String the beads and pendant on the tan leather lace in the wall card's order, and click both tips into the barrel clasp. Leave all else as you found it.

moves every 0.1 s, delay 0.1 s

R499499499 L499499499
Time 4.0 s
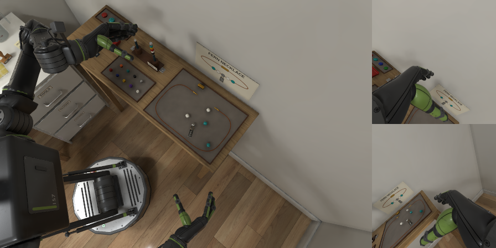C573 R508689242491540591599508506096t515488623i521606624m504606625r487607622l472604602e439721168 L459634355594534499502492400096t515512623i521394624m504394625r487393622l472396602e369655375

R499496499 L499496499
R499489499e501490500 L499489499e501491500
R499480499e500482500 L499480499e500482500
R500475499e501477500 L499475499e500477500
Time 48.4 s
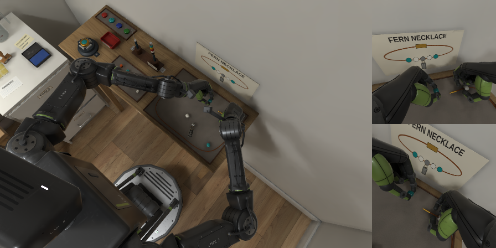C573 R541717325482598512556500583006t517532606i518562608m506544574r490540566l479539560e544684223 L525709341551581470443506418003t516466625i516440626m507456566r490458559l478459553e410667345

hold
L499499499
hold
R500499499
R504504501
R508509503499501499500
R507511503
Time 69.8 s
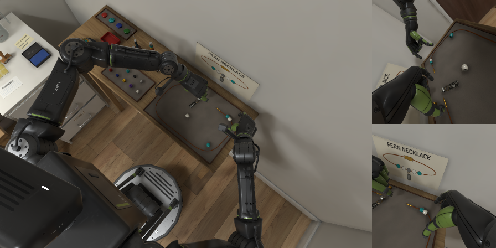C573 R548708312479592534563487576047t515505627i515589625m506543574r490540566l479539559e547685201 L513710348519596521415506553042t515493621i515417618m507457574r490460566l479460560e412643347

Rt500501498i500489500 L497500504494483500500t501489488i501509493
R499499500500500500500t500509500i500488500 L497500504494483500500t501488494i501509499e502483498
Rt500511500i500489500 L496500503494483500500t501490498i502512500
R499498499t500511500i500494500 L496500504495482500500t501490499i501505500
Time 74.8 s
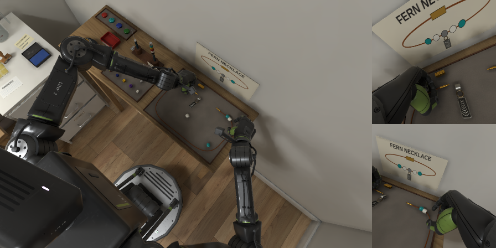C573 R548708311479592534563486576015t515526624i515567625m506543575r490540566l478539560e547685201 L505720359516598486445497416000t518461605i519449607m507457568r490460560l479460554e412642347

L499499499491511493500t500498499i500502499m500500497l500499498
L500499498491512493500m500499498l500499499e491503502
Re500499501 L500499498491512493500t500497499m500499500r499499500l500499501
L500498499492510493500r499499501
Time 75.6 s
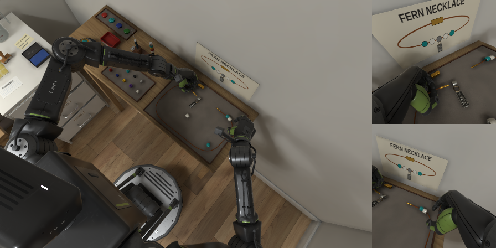C573 R548708312479592534563486576015t515526624i515567625m506543575r490540566l478539560e547685201 L505719358524590465427493432000t518461606i519449607m507456566r490458559l478459554e406645349

hold
hold
hold
L499502497500496500500
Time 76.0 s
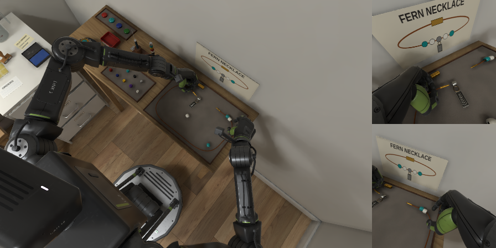C573 R548708312479592534563486576015t515526624i515567625m506543575r490540566l478539560e547685201 L505719358524590465427493432000t518461606i519449607m507456567r490459559l478459554e406645349

L500504494500493500500
L503503492
L504501492
L505500493
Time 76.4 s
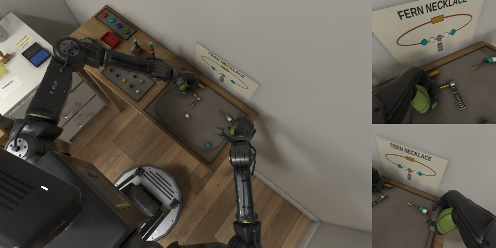C573 R548708311479592534563486576015t515526624i515567625m506543575r490540566l478539560e547685201 L507721356526590466431493428000t518461606i519449607m507456567r490459559l478459554e407645349

L505499492
L505499492
L505499492
L505498492
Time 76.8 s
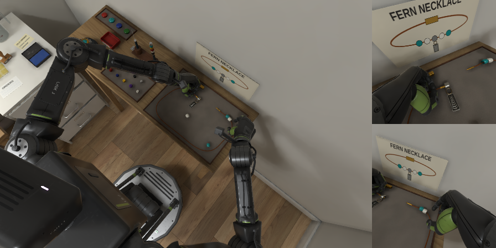C573 R548708312479592534563486576015t515526624i515567625m506543575r490540566l478539560e547685201 L509721353526591466431493428000t518461606i519449607m507456567r490459559l478459554e409645348

L505498492
L505499492
L505499492
L503499495e507497498
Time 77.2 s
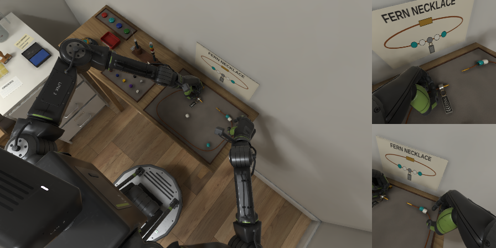C573 R548708312479592534563486576015t515526624i515567625m506543575r490540566l478539560e547685201 L512721350526591466431493428000t518461606i519449607m507456567r490459559l478459554e411645348

Le503498499
hold
hold
hold
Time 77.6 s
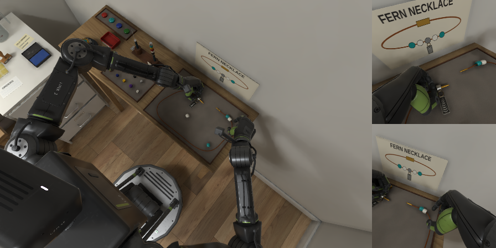C573 R548708311479592534563486576015t515526624i515567625m506543575r490540566l478539560e547685201 L512721349526590466431493428000t518461606i519449607m507456567r490459559l478459554e413645347

hold
Lt500500499i500499499m500500502r500500502l501500501
Lt500504500i499493500m500502504l500500503
Lt500507501i499490501m500500503l501502505
Li499491501m500500502r500500502
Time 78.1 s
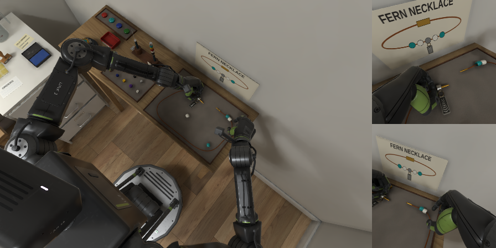C573 R548708311479592534563486576015t515526624i515567625m506543575r490540566l478539560e547685201 L512721349526590466431493428000t518462605i519447607m507457569r490459561l479459555e413645347

Lm500500502r500500502l500501503
L499497498501500500500m499500504r500500502
L501491496503501501500r500500502
L503484493505502502500
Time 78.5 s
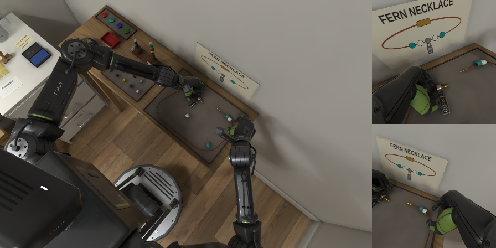C573 R548708311479592534563486576015t515526624i515567625m506543575r490540566l478539560e547685201 L512721349526591467431493428006t518468607i518438608m506457572r490459563l478461559e413645347

L506487487508503504500m500500501r500501501
L508494484510504505500r500501501
L510499482511505505500r500501501e524491491
L509500485511505505500
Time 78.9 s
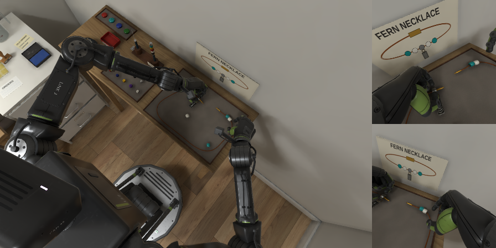C573 R548708311479592534563486576015t515526624i515567625m506543575r490540566l478539560e547685201 L515716345520595476429497430006t518468607i518437608m506457574r490459565l478461560e417641346

L505499491507503503500
hold
hold
hold
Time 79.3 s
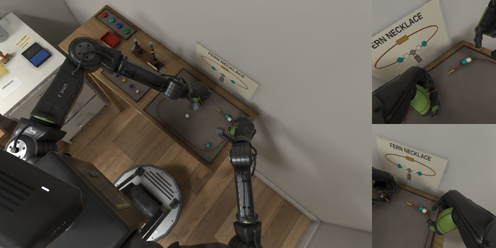C573 R548708311479592534563486576015t515526624i515567625m506543575r490540566l478539560e547685201 L518717342514598485426501433006t518468607i518437608m506457574r490460566l478461560e423638344

L498499499
L499503501
L501510507500501501500
L501513508
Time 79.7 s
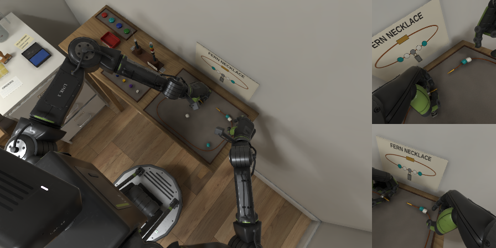C573 R548708311479592534563486576015t515526624i515567625m506543575r490540566l478539560e547685201 L518718342514598485426500433006t518468607i518437608m506457574r490460566l478461560e423640343

L500511504
L499506501
L498503500
hold
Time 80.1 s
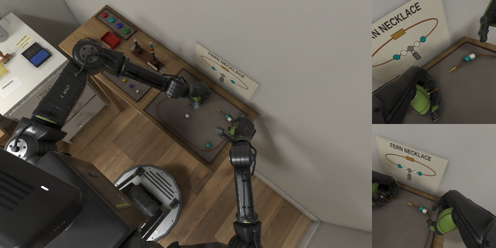C573 R548708311479592534563486576015t515526624i515567625m506543575r490540566l478539560e547685201 L518721344513598485425500434006t518468606i518438608m506457574r490460566l478461560e424642343

hold
hold
Lt500496500i500505500
R499499500
Lt500496500
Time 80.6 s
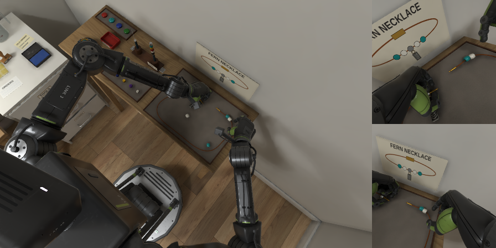C573 R548708311479592534563486576015t515526624i515567625m506543575r490540566l478539560e547685201 L518721344514598485425500434005t518467606i518439608m506457574r490460566l478461560e424642343

Li501504500
Li501504501
Lt499503501i500504501
Li500504500
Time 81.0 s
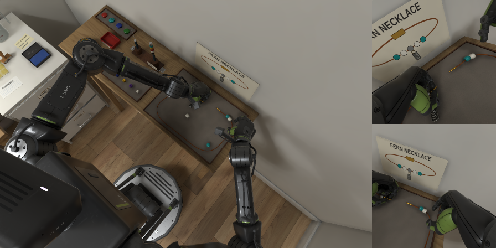C573 R548708311479592534563486576015t515526624i515567625m506543575r490540566l478539560e547685201 L518721344514598485425500434000t518464606i519444607m506457574r490460566l478461560e424642343

Lt500501500i500501500
Lt500496499i500502499m500500498r500500499l501500499
Lt501494498i501504498m500500497r500500497l501500497
Li501504498m500500497
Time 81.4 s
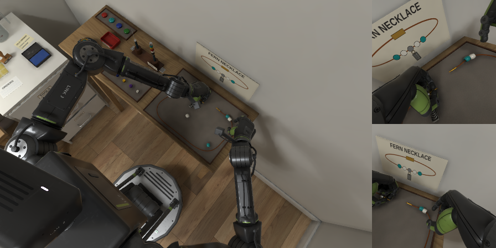C573 R548708311479592534563486576015t515526624i515567625m506543575r490540566l478539560e547685201 L518722344514598485425500434000t518464605i519447607m506457574r490460565l479461560e424642343

Lt500497499m500500497r500500497l501500497
L500500497i500502499m500500497r500500497
L504497492m500500497l500500498
L508496487t500497499i500503499m500500497r500499498l500500498
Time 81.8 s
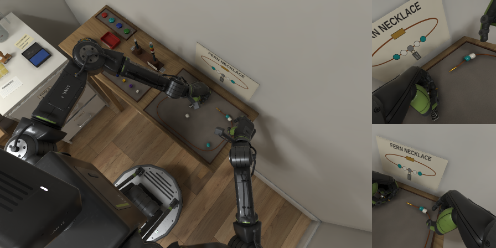C573 R548708311479592534563486576015t515526624i515567625m506543575r490540566l478539560e547685201 L519722344513598485425500434000t518463605i519447607m506457569r490460561l479461556e425642343

L511496484t500496498i500504498m500500497r500499498l500499498
L512497482t500498499i500503499m500500497r500499498l500499498
L512498482t500498500i500502500m500499499r499499499e517500491
L511499484e515503492
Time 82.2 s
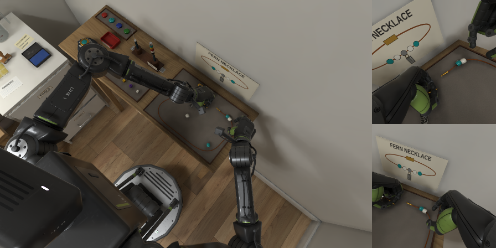C573 R548708311479592534563486576015t515526624i515567625m506543575r490540566l478539560e547685201 L523721338513598485425500434000t518463605i519448607m506456566r490459559l479460553e429642341

L509500488m500500501l500500501e511505494
L505501493t501497499i501503498e506508497
Le502506499
hold
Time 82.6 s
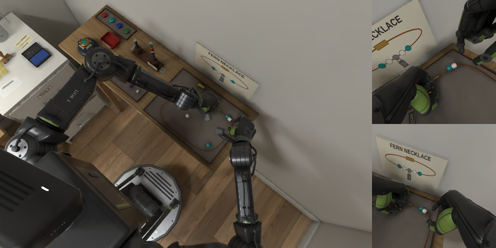C573 R548708311479592534563486576015t515526624i515567625m506543575r490540566l478539560e547684201 L528721333513598485425500434000t518463606i519448608m506456566r490459559l478460554e433644339

hold
hold
L499499499t500498499i500501499
Lt500500499i500501500
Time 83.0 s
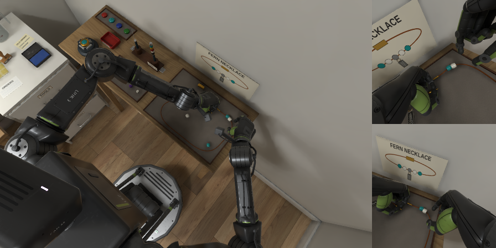C573 R548708311479592534563486576015t515526624i515567625m506543575r490540566l478539560e547685201 L528721333513598485425500434000t518463606i520448608m506456566r490459559l478460554e433644339

Lt500502500i500498500
Lt500505500i500496500
Lt500507501i499490500m500500502r500500502l500500501
Lt500504500i499492500m500500505r500501504l500501503
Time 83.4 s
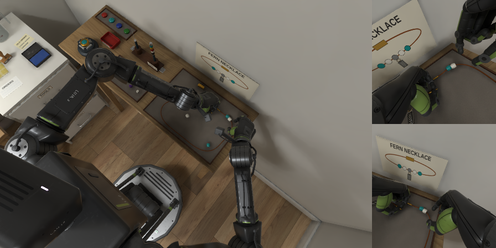C573 R548708311479592534563486576015t515526624i515567625m506543575r490540566l478539560e547685201 L528721332513598485425500434000t518466606i519444608m506456566r490459559l478460554e433644339

Lt500501500i499495500m500500506r500501505l501501504
Lm500500505r500501504l501501504
L497492501499500499500m500500503l501500502
L496481502499499499500i499500500r500500502l500500501
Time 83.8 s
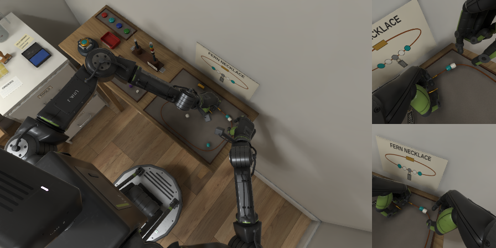C573 R548708311479592534563486576015t515526624i515567625m506543575r490540566l478539560e547685201 L528721332513598484425500434006t518468606i518438608m506457573r490460564l479461558e433644339

R491499501500501500500 L491476507497497497500m500500501l500500501
R479500504500504501500 L482480513494495494500e474492513
R466501508499507503500 L475487519491493491500e463500517
R457501510498509503500 L473494521490493490500e461506516
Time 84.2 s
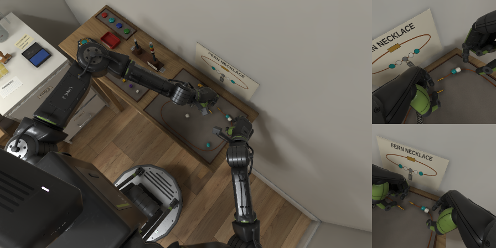C573 R543709312479591535566487574015t515526624i515567625m506543575r490540566l478539560e545688205 L523713336521596480429500430006t518468606i518438608m506457574r490460566l478461559e422641344

R453501511498510503500 L476499519490493491500
R452501511499510504500 L480499515492494492500
R452502510499510504500 L486499509495496494500
R452501510499510504500
